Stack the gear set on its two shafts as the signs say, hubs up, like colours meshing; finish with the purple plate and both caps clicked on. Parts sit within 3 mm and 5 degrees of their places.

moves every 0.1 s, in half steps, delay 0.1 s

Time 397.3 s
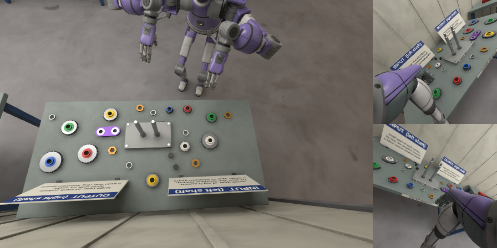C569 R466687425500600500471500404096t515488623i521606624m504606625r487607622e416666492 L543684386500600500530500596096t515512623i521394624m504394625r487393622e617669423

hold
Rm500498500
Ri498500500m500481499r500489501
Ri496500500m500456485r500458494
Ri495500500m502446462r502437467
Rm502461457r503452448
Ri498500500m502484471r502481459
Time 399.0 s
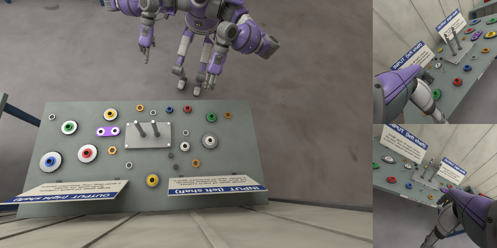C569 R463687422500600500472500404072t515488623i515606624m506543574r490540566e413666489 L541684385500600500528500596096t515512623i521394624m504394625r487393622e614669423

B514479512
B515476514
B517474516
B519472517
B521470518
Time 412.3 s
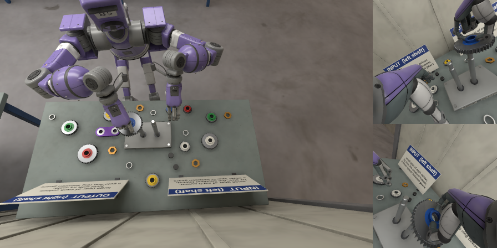C569 R450676318503600501542500409016t518525607i520568609m506545563r490543556e369657352 L492684342492600500488499599096t515512623i521394624m504394625r487393622e543671411

hold
R500494503
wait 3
R509494508
R520496515
R525496521
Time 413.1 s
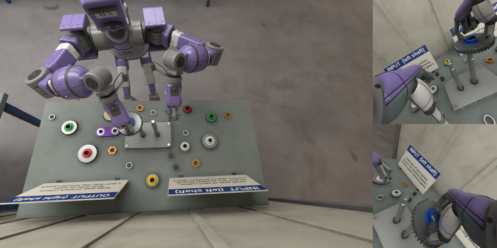C569 R450676318503600501542500409016t518525607i520568609m506545563r490543556e369657352 L492684342492600500488499599096t515512623i521394624m504394625r487393622e543671411

R521496517
R514496512
R508498507
R504508505
R500520503
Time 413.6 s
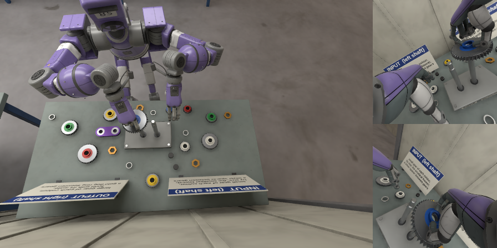C569 R455677322503600501542500409016t518525607i520568609m506545563r490543556e373656352 L492684342492600500488499599096t515512623i521394624m504394625r487393622e543671411

R498532501
R500538500
R500540500
R498536501
R498526501
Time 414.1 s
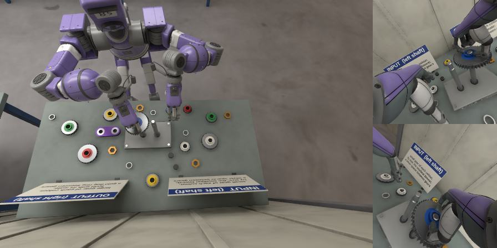C569 R455687322503600501542500409016t518525608i520568609m506545563r490543556e371662351 L492684342492600500488499599096t515512623i521394624m504394625r487393622e543671411

R501516502
hold
hold
hold
R503502498507498489500t502519492i501481488
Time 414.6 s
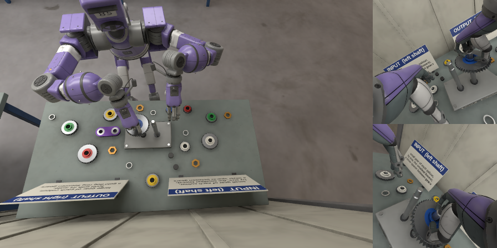C569 R455690322503600501542500409017t519525608i520567609m506545562r490543556e370664351 L492684342492600500488499599096t515512623i521394624m504394625r487393622e543671411

R505506493511498478500t503522491i502478487
R503510495512500473500t502522490i504479487
R503510495512500473500i504480488
R503510498512500473500
R503510498513500472500
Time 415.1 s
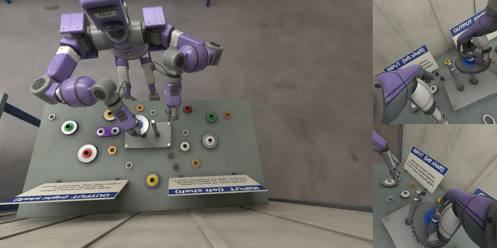C569 R456692322519598509542500409017t520523608i518566608m506545562r490543556e365670351 L492684342492600500488499599096t515512623i521394624m504394625r487393622e543671411

R503512498513500474500
R503514498511500476500
R506518498511500478500t504524488
R506522498509500483500
R506532498506500488500
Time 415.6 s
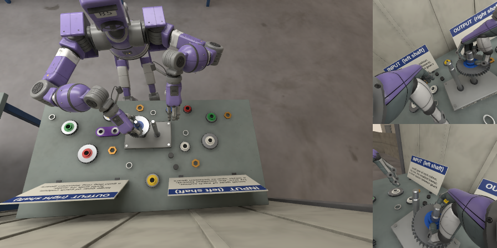C569 R456696322541589519542500409017t517523609i523565608m506545562r490543556e357680353 L492684342492600500488499599096t515512623i521394624m504394625r487393622e543671411

R506546498
R506556498
R506558498
R504562499
R503560498t506524488
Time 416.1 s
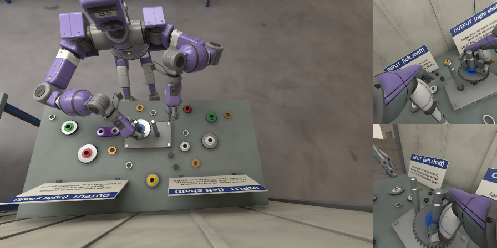C569 R457707322544588520542499409017t517523609i523565608m506545562r490543556e355687354 L492684342492600500488499599096t515512623i521394624m504394625r487393622e543671411

R503562498
R505558496
R506554498
R504548499
R504532499
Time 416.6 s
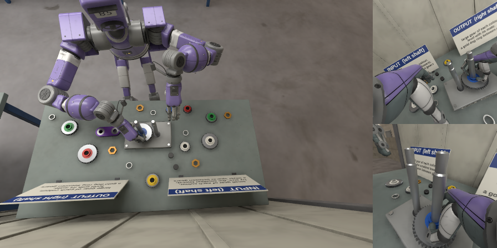C569 R456723322544587520542500409017t519523609i523565608m506545562r490543556e353696357 L492684342492600500488499599096t515512623i521394624m504394625r487393622e543671411

R504512499
hold
hold
R501508502t503519491i498485492
R498508507t501507498i499495498
R497508505t500499500i501500500
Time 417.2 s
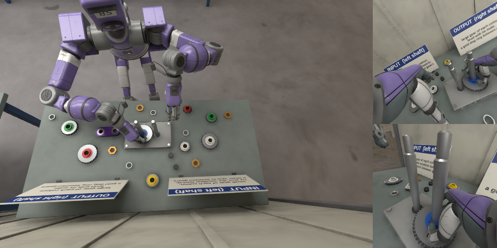C569 R457725322545587520542499409017t519523609i522565607m506545562r490543556e353696357 L492684342492600500488499599096t515512623i521394624m504394625r487393622e543671411

R494504502t500498500i501501500
R481490495t499497500i501501500
R460476486t499497500i500502500
R443472477t499495499i500507500m500499502r500499502
R440482473t498495499i498510500m500499506r500499505
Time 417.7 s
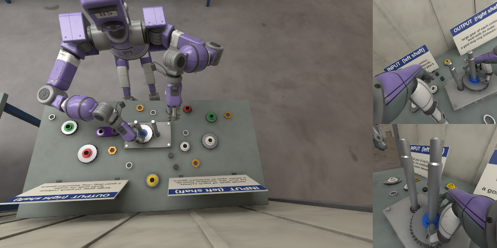C569 R453723321544587520542499409021t519520609i523567608m506545562r490543556e350695358 L492684342492600500488499599096t515512623i521394624m504394625r487393622e543671411

R459492481t498498498i496507500m500498507r500499505
Rm500499507r500499506
Rt499501499i497501500m500501505r500499505
Ri497501500m500501504
hold
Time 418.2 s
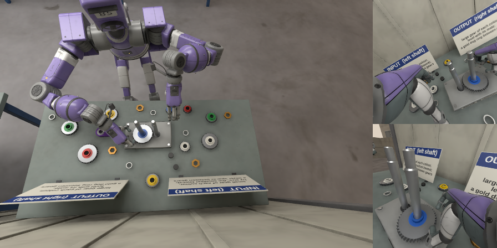C569 R444720317544587520542500409028t517516607i519576608m506543572r490540564e344693360 L492684342492600500488499599096t515512623i521394624m504394625r487393622e543671411

Rr500500501
R500502500
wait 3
Lm500501500
Li498500500m500515500r500508501
Li496500500m500547485r500538496
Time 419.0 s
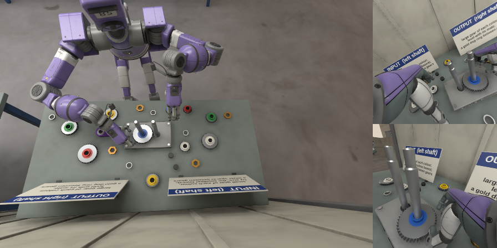C569 R444721317544587520542500409029t516517607i516577608m506543574r490540566e344693360 L492684342492600500488499599096t515512623i521394624m504395625r487394622e543671411

Li495500500m501554465r502562471
Lm502539454r502551451
Li498500500m502516466r503525456
Lr501504475
hold
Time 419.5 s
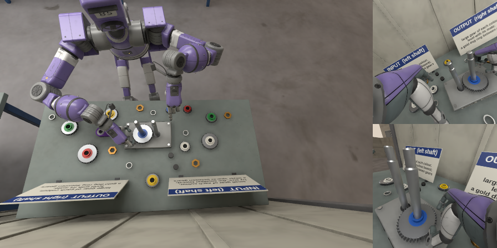C569 R444721317544587520542500409029t516517607i516577608m506543574r490540566e344693360 L492684342492600500488499599071t515512623i515395624m506456577r490461573e543671411

Lr500499496
L502512506501504504500t500495501i500505501
L507532515500508513500t500489502i500511502r500500499
L511554527501514520500t500488501i500512501
L515572534502518524500t500489499i500513494
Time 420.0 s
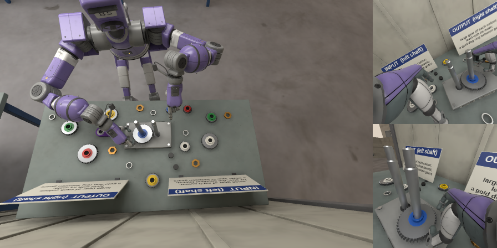C569 R444721317544587520542500409029t516517607i516577608m506543574r490540566e344693360 L493688344486599501492498600059t515504625i515403625m506457575r490460567e546675418

L516580539501522527500t500490493i500511489
L516580539501522527500t500489486i501511483
L516580539500520528500t500490484i500505491
L514580537500520528500t500496491i500504494
L515576534500520526500t499499498i499500500
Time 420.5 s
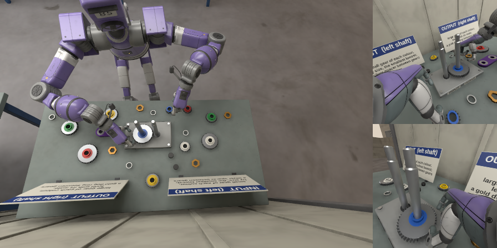C569 R444721317544587520542500409029t516517607i516577608m506543574r490540566e344693360 L496708354464593506511498599032t516486610i516421610m506457575r490460566e551679442

L514566530500516523500t500493499i501507498m500500498r500500498
L509546521500512516500t500497498i500501499m500499500r500500499
L505522509t501494499i501505499m500500499
Lt501501499i500498500m500500501r500500501
hold
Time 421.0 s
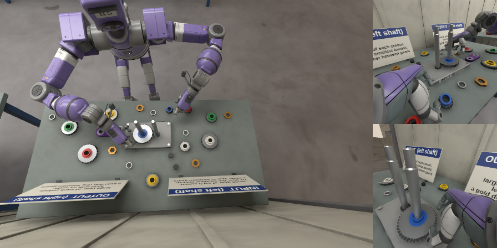C569 R444721317544587520542500409029t516517607i516577608m506543574r490540566e344693360 L497720360453587510522500598024t516481608i516426608m506457574r490460565e551678448

hold
hold
hold
hold
L481516505
L463534509
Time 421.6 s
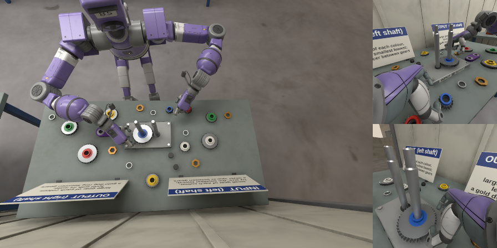C569 R444721317544587520542500409029t516517607i516577608m506543574r490540566e344693360 L496721360453588510522500598027t516483607i516423608m506457574r490460566e551679448

L456546509
L462546507
L477540503501500502500
L491530502
L500518500
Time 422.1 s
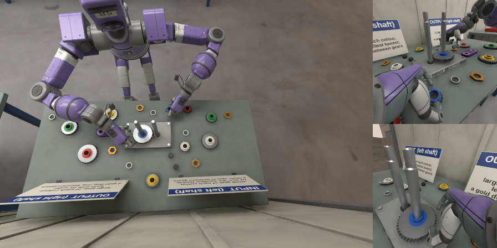C569 R444721317544587520542500409029t516517607i516577608m506543574r490540566e344693360 L489731361452587511522500598027t516483607i516423608m506457574r490460566e551682446

hold
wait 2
Lt500494499i500506500
Lt501488499i501511500
Lt501488500i501512500
Lt501494500i501505500
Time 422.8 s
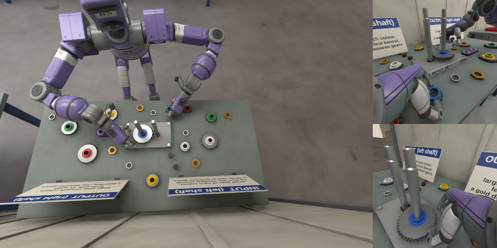C569 R444721317544587520542500409029t516517607i516577608m506543574r490540566e344693360 L489732361452587511522500598019t517477606i517429608m506457574r490460566e551682446

Lt500502499i501504498m500500499r500500499
Lt500497497i502509495m500500497r500500497
Lt500491496i502513493
Li501510495m500500497r500500497
Lt501486495i503514494m500500497r500500497
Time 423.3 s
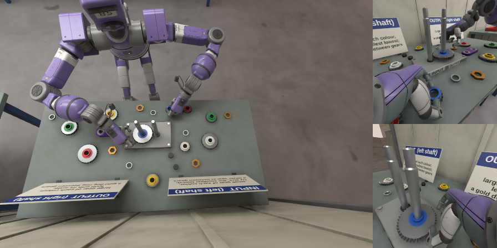C569 R444721317544587520542500409029t516517607i516577608m506543574r490540566e344693360 L489732361452587511522500598017t517476606i517433607m506457572r490460564e551682446

Lm500500497r500500497
Lm500500497r500500497
Lt501487495m500500497r500499497
hold
L500492500m500500497r500499498
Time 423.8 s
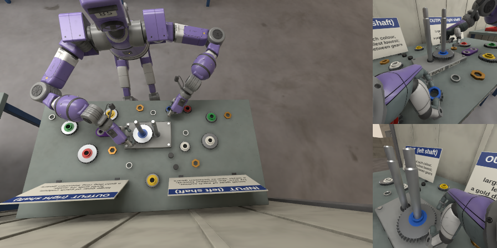C569 R444721317544587520542500409029t516517607i516577608m506543574r490540566e344693360 L489732361452587511522500598016t517475606i519432608m506456567r490459558e551682446

L499476498
L499454496
L497438490m500499498r500499499e502484493
L497422480500498500500
L492410468500496500500
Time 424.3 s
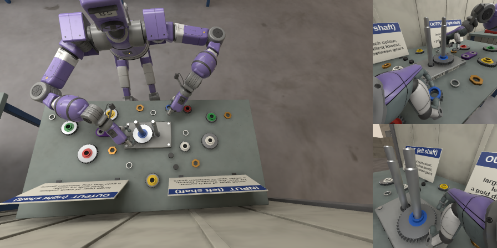C569 R444721317544587520542500409029t516517607i516577608m506543574r490540566e344693360 L488724361452587511522500598016t517475607i519432608m506456564r490458557e551681446

L489404458500494500500
L487400449500494500500
L488398446500494500500
L485396443500494500500
L485400443500494500500
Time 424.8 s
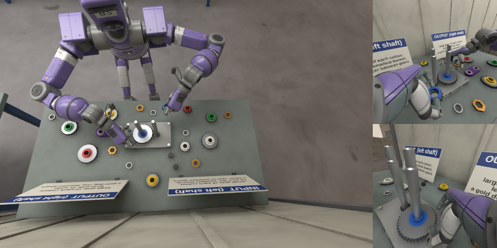C569 R444721317544587520542500409029t516517607i516577608m506543574r490540566e344693360 L486697348452587509517500599016t517475607i519432608m506455563r490458556e549680427

L485402440500494500500e473472414
L486412437500494500500e468466418
L483430434499494498500e464468423
L483454434497494500500e465476433
L485480440498494501500e469486448
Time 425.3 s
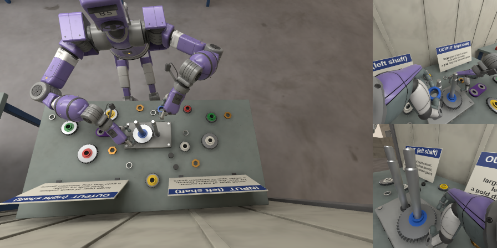C569 R444721317544587520542500409029t516517607i516577608m506543574r490540566e344693360 L482676332452587506512499599016t517475607i519432608m506455563r490458556e541673406

L490496452
L493506469
R500502500 L498508484499498498500
Lt503487495r500499500
L499500498
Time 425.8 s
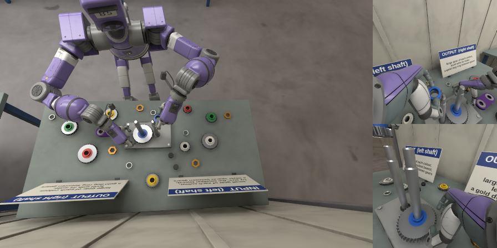C569 R444721317544587520542500409029t516517607i516577608m506543574r490540566e345693360 L480675323452587505509500600016t517475607i519432608m506455563r490458556e537673401

L500500500
hold
hold
L500500500
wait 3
L488502502500494500500
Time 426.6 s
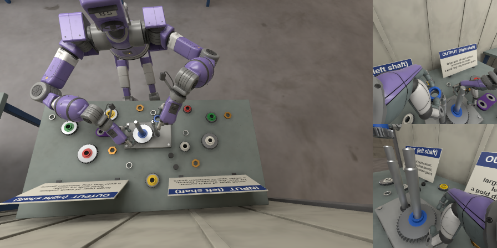C569 R444721317544587520542500409029t516517607i516577608m506543574r490540566e345693360 L480675323452587504509500600016t518476607i519432608m506455563r490457556e537673401

L477504500500488500500
L468506502500486500500
L471506502500488500500
L483514504500492500500
L496524501
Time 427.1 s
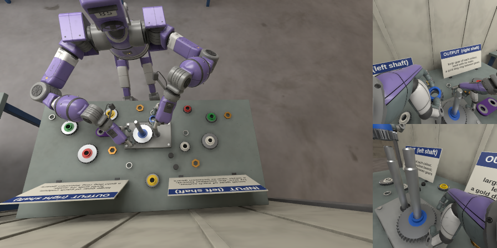C569 R444721317544587520542500409029t516517607i516577608m506543574r490540566e344693360 L474677323451587500500500600016t518476607i519432608m506455563r490457556e536673400

L500538500
L502550499
L500558500
L500558500e510520515
L500540500
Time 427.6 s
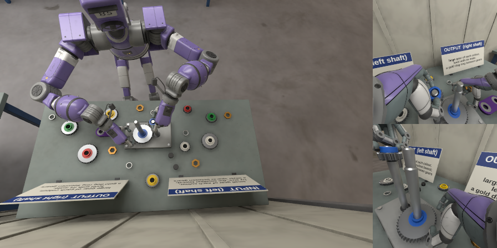C569 R444721317544587520542500409029t516517607i516577608m506543574r490540566e344693360 L474688323451587500499500600016t519476607i519432608m506455563r490457556e538679403

hold
hold
hold
L500524500
L500548500
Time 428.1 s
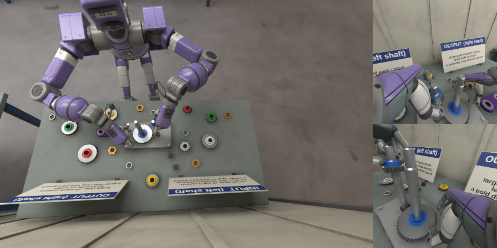C569 R444721317544587520542500409029t516517607i516577608m506543574r490540566e344693360 L474692323451587500499500600016t519476607i519433608m506455563r490457556e539680404

L500568500
L500568500
L500570500
L500568500
L500568500
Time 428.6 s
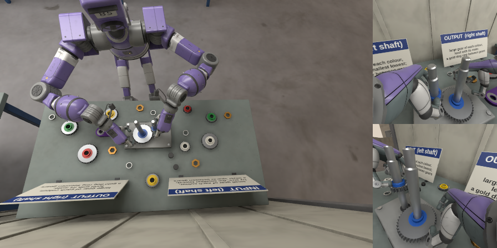C569 R444721317544587520542500409029t516517607i516577608m506543574r490540566e344693360 L474707323451587500499500600016t519476607i519433608m506455563r490457556e540686406

L501570502
L501568502e502520512
L500560500
L502536499
L500512500
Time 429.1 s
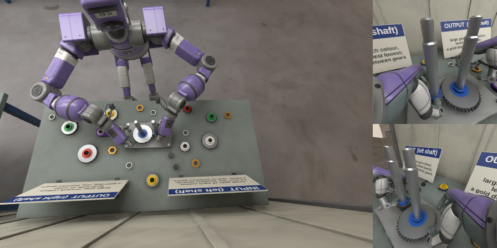C569 R444721317544587520542500409029t516517607i516577608m506543574r490540566e344693360 L474724323451587500499500600016t519476607i519433608m506455563r490457556e540692409

hold
hold
Lt500493498i500508498
L500500500t500501500i500501500
Li500499500
L503496500t500502500i501498500
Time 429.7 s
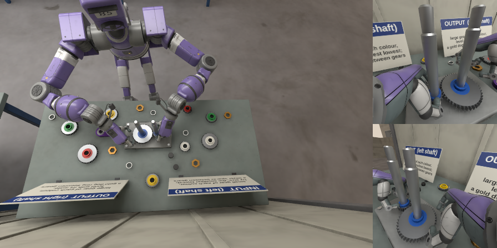C569 R444721317544587520542500409029t516517607i516577608m506543574r490540566e344693360 L474726323451587500499500600017t519476607i518432609m506455563r490457556e540693409

L521482501t500502500i500498500
L543468499t500503500i500498500
L561470500t498506500i499493499m500501504r500502504
L564482500i498493499m500502507r500501505
L543492499t498502499i498496499m500502507r500501505
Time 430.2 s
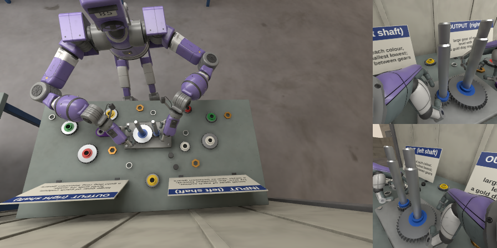C569 R444721317544587520542500409029t516517607i516577608m506543574r490540566e344693360 L483721323451587500499500600026t518482607i518426608m506456565r490458558e543690414

Lm500500506r500501505
L500500500t499500500m500499504r500501504
Lm500499503r500501503
L504500502500498500500t499499500r500501502
L521502507500490500500i500501500
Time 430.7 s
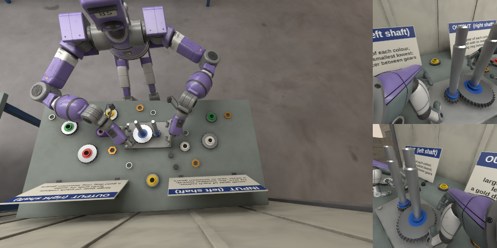C569 R444721317544587520542500409029t516517607i516577608m506543574r490540566e344693360 L487720323451587500499500600028t516483607i517423607m506457573r490459565e543690415

L540504512500480500500
L559506517500472500500
L569508519500468500500
L573508518500466500500
L573508518500464500500e517480550
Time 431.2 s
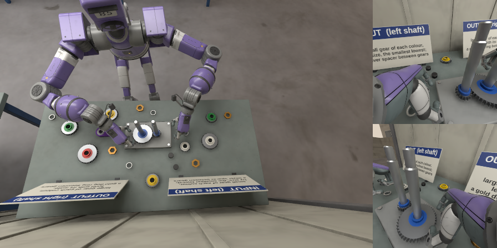C569 R444721317544587520542500409029t516517607i516577608m506543574r490540566e344693360 L499721326452587490478500598026t516482606i517424607m506457574r490460566e548688425

L572510519500464500500
L572508519500464500500
L562508517500470500500
L551506513500474500500
L529504508
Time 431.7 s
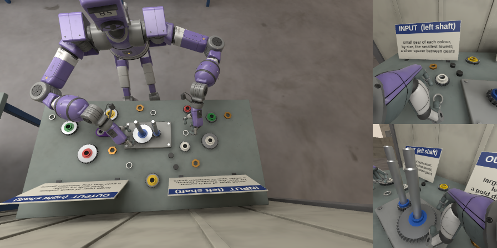C569 R444721317544587520542500409029t516517607i516577608m506543574r490540566e344693360 L517723330457587476451500587026t516482606i517424607m506457574r490460566e550684436

L512502503502494499500
hold
hold
hold
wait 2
L484518490
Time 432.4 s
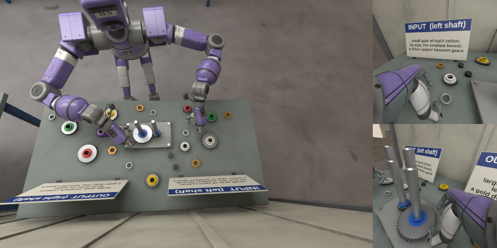C569 R444721317544587520542500409029t516517607i516577608m506543574r490540566e345693360 L520724331459588474446500584026t516482606i517424607m506457574r490460566e550684436

L468536479
L460548476
L467548481
L481542489497500500500
L493532498
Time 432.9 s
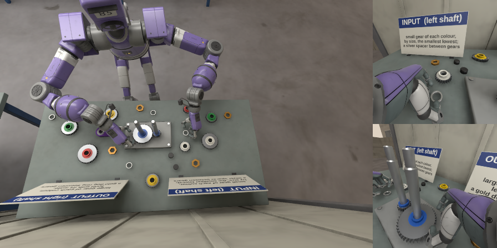C569 R444721317544587520542500409029t516517607i516577608m506543574r490540566e345693360 L513732327459588475447500585026t516482606i517424607m506457574r490460566e548689430

L500518500
L500506500
hold
hold
Lt500495500i500505500
Lt501489500i501511500
